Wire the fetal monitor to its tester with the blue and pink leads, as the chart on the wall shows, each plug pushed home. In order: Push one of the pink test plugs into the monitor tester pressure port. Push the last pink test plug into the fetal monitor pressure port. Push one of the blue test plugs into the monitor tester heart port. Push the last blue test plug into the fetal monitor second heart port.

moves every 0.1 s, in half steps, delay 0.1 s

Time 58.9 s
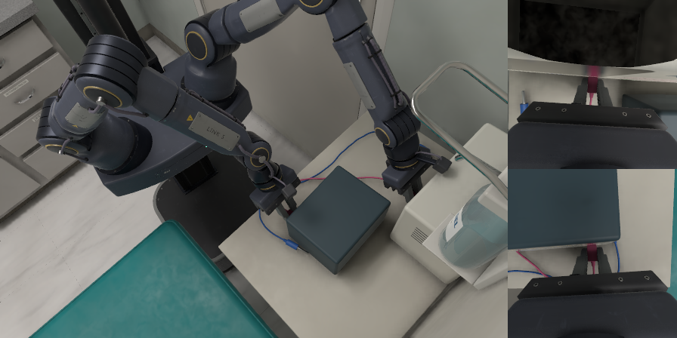C560 R492721331530591470429499429017e429604351 L566720338528591469425500433017e516613401

R496498501 L497496504
R496500501500500500523 L496496501500500500523
hold
hold
hold
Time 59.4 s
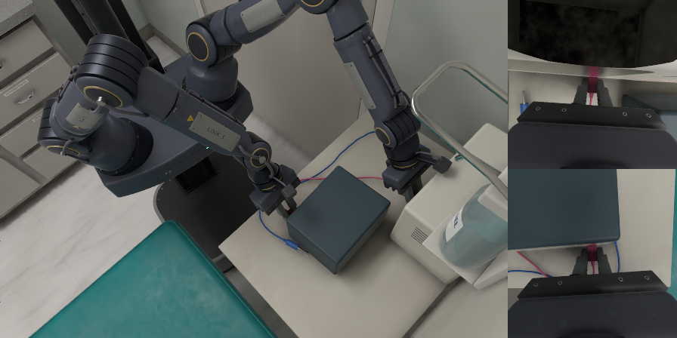C560 R492721331530591470429500429017e428604351 L566720338528591469425500433017e516612401

hold
hold
R495494503 L498496502
R487478512 L493488507500498500500
R476460518 L487476514500496500500
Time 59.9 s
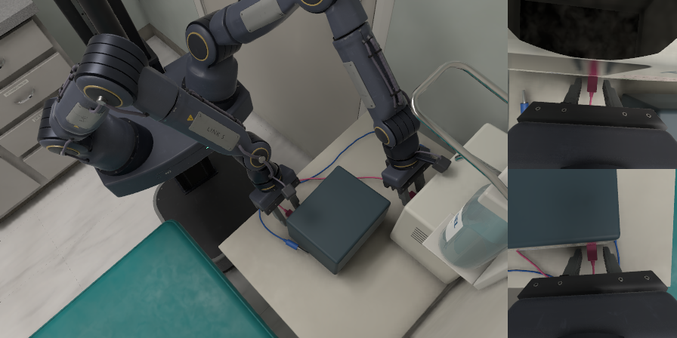C560 R492721331530591470429500429040e428604352 L566720338528591468425500433040e515612401

R459452502 L481462523500494500500
R446456477 L481456533500494498500
R440472445 L495464546500494498500
R446490426 L510478553500494500500
R460502416 L525494558
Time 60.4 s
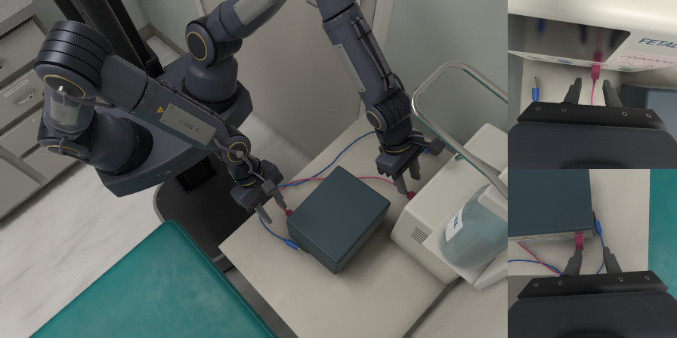C560 R481711328530591470429500429040e417595350 L563712345530590470428500430040e510604406

R476502416 L531502559500496500500
R504500427e486520438 L533506560500496500500
R528500442e499528445 L533504558
R544500454e513534456 L535504560500498500500
R550500463e519534465 L533506558500498500500
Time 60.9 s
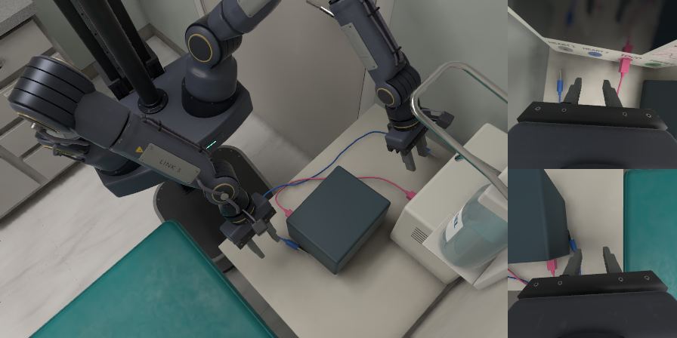C560 R479711309530591470429500429040e412598335 L571712360531591471431500427040e514604417

R553500468e520536469 L533506558500496500500
R551500468 L532506553
R547500471 L526504544
R542498472 L519502537500498500500
R526498485 L508500520
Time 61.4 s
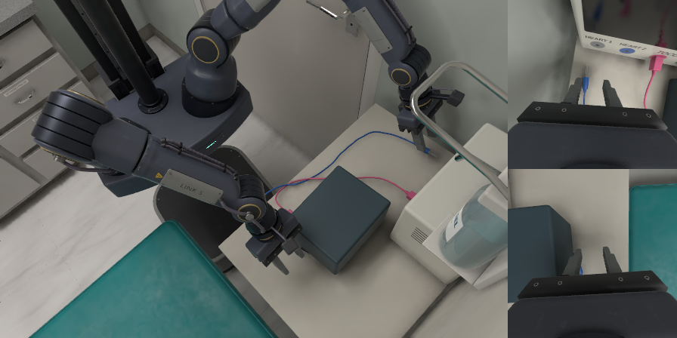C560 R493712300529591470429500429040e417606328 L580714374531591471433500426040e517607427

R507498495
hold
hold
R502516502
R505532507
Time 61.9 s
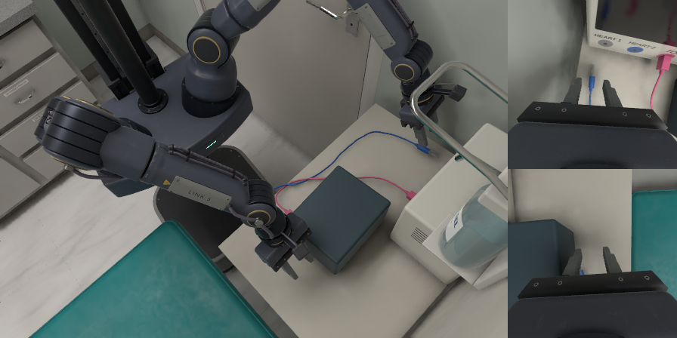C560 R496712298530591470429500429040e419609326 L581715376531591472433500426040e518607428

R510528512
R515510517
R516500520
R516500522
R527500530
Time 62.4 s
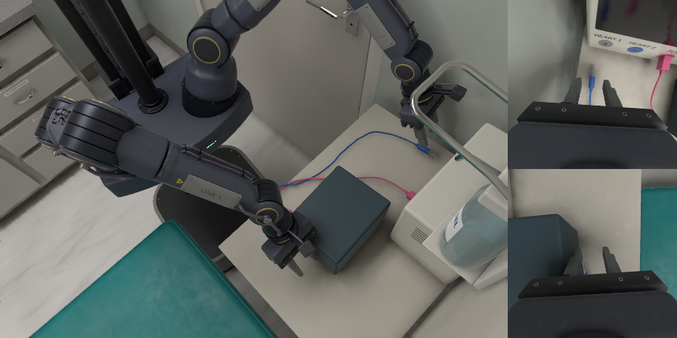C560 R499717300529591470429500429038e423612328 L581715376531591472433500426040e518607428

R539500540
R549500551
R549500553
R541500547
R536498542
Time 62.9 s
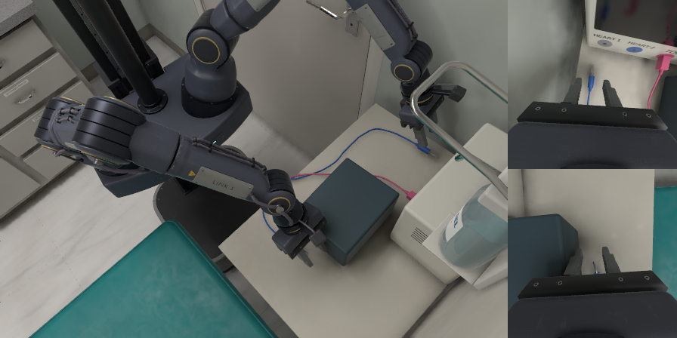C560 R505717306530591470429500429037e427614332 L581715376531591472433500426040e518607428

R508494522
R477488503498494500500
R439486508498484500500e458460485
R416490522500474500500
R416494530500472500500
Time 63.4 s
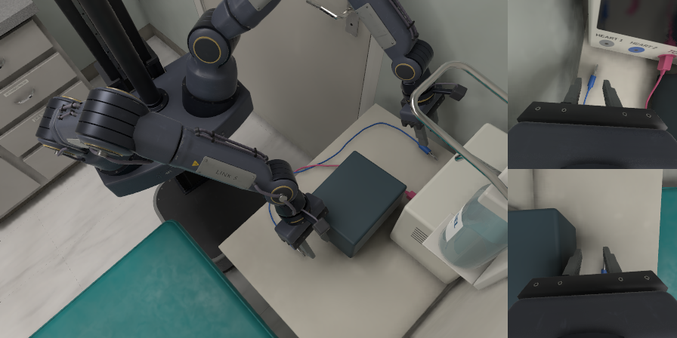C560 R504715310531591471433500426040e426611333 L581715377531591472433500426040e518607428

R437494528500478500500
R462498519500486500500
hold
hold
hold
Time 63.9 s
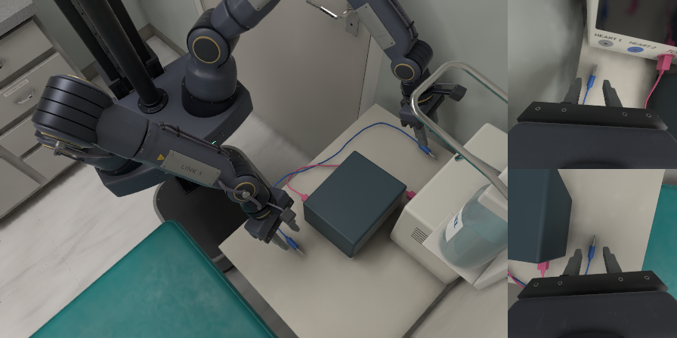C560 R491715315536590477446500416040e417603333 L581715376531591472433500426040e518607428

hold
hold
R496502499500512500500 L498508500500504500500
R496506499500524500500 L500522500500508500500
R496512501500536500500 L502536500500510500500
R494520499500540500500 L502540498500512498500
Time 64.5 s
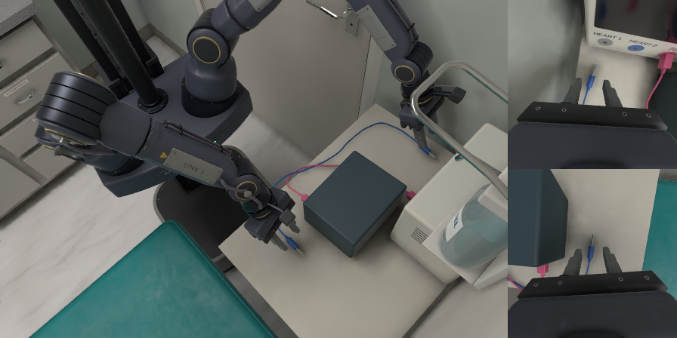C560 R490715315533591474439500421040e419603335 L581717376530591471431500427040e519609429

R492540498500530500500 L500540498500510498500
R496554499500516500500 L498534498498506500500
R496550501 L498526500
R498538502500502500460 L498520502500502500460
R498518502 L498510500
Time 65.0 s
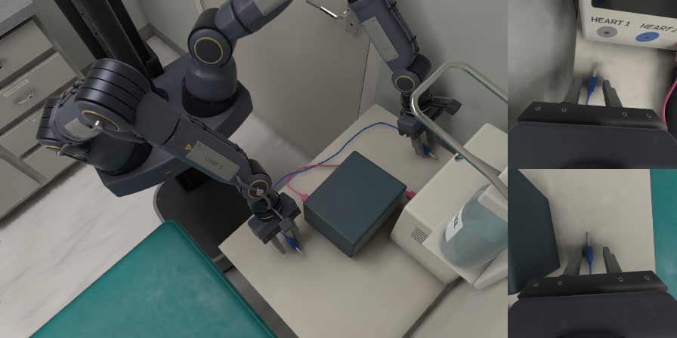C560 R490726315527591468424500436040e429608343 L582727376528591469426499432040e524616429

hold
R498498500
hold
hold
hold
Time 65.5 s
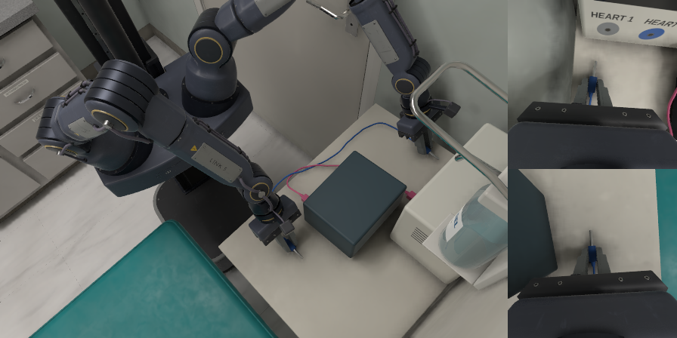C560 R490728315527591468423500436014e431610344 L582728376528591469426500433014e525617429

hold
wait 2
R488474510 L498490502
R480446518 L498482502
R469426531 L496472501
R462428537500498500500 L496470499
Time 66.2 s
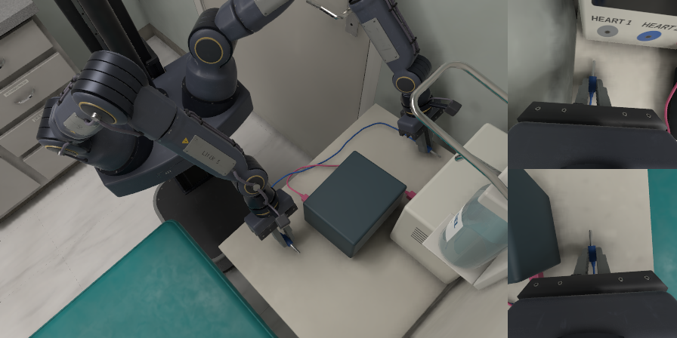C560 R488721317527591468423500436014e428606345 L582726376528591469426500433013e524616429

R452448558500496500500e453448531 L495468495
R448474575500494500500e470460549 L494468491
R482492588500494500500e497482555 L487476481
R531498588500496500500 L485486474
R565500584500496500500 L484494468e498498481
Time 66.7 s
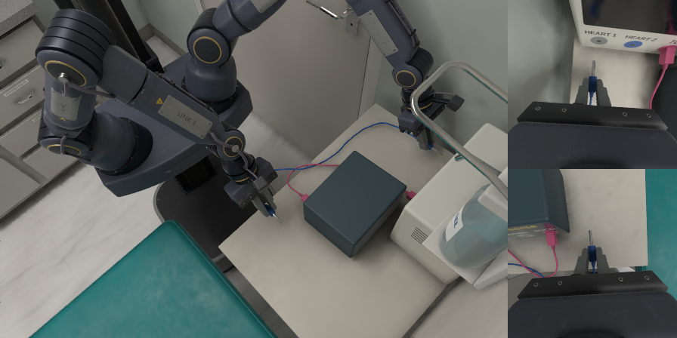C560 R480712335529591469426500432014e419594355 L580720373528591469426500433013e521612429

R575500583 L482498466
R578498581 L480498467
R579498581500498500500 L480498467
R576498577500496500500 L480500469
R578500577 L480500467
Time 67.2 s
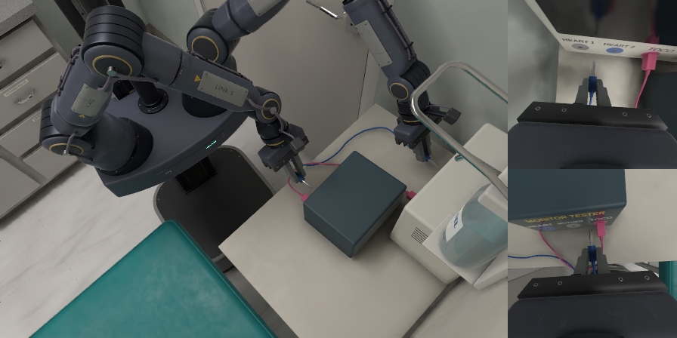C560 R500712356528591469428499431014e429601364 L576719364528591469426500433013e520611423

R572510568 L482500470
R565522554500498498500 L483498472
R545532528 L486498479
R529536510 L487498481
R512526500
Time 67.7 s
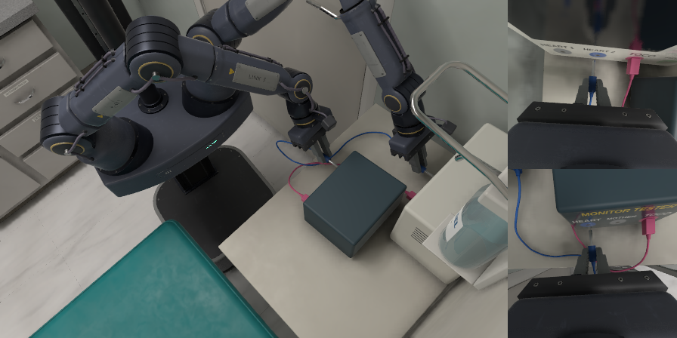C560 R516718369529591470429500430014e439614371 L573720357528591469426500433013e519610417

hold
hold
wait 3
R498496498
hold
hold
